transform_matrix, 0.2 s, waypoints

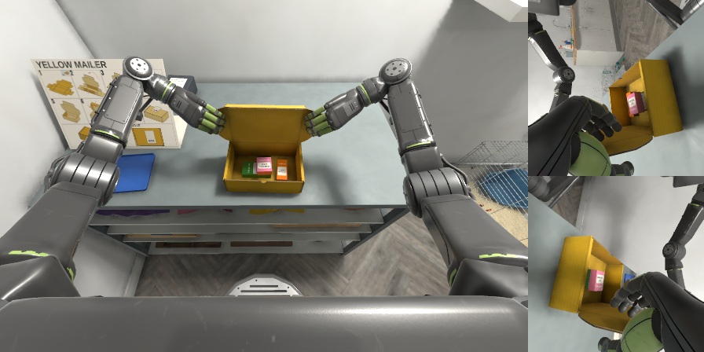R 573 -165 164, 44 52 -73, -77 63 -1, 42, tips 15 18 125, 21 75 125, 4 76 125, -12 76 122, -27 78 109. L 584 155 162, 41 -55 -72, 81 59 1, 42, tips 15 -18 124, 21 -75 126, 4 -75 125, -13 -76 122, -27 -78 109. Base. Head 0 56. Camera 95 0 604, 55 0 -83, 0 -100 0
right matrix: -0.455 -0.775 0.440 0.573 -0.573 0.632 0.521 -0.165 -0.682 -0.015 -0.731 0.164; gripper: 0.042; thumb: 0.015 0.018 0.125; index: 0.021 0.075 0.125; middle: 0.004 0.076 0.125; ring: -0.012 0.076 0.122; little: -0.027 0.078 0.109
left matrix: -0.421 0.808 0.411 0.584 0.590 0.589 -0.553 0.155 -0.689 0.010 -0.725 0.162; gripper: 0.042; thumb: 0.015 -0.018 0.124; index: 0.021 -0.075 0.126; middle: 0.004 -0.075 0.125; ring: -0.013 -0.076 0.122; little: -0.027 -0.078 0.109
base: 0.000 0.000 0.000
head: -0.003 0.984

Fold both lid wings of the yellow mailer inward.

right matrix: -0.454 -0.775 0.440 0.573 -0.573 0.632 0.521 -0.165 -0.682 -0.015 -0.731 0.164; gripper: 0.033; thumb: 0.015 0.024 0.125; index: 0.021 0.070 0.125; middle: 0.004 0.071 0.125; ring: -0.012 0.071 0.122; little: -0.027 0.074 0.109
left matrix: -0.421 0.808 0.412 0.584 0.590 0.589 -0.552 0.155 -0.689 0.010 -0.725 0.162; gripper: 0.033; thumb: 0.015 -0.023 0.124; index: 0.021 -0.069 0.126; middle: 0.004 -0.070 0.125; ring: -0.013 -0.071 0.122; little: -0.028 -0.072 0.110
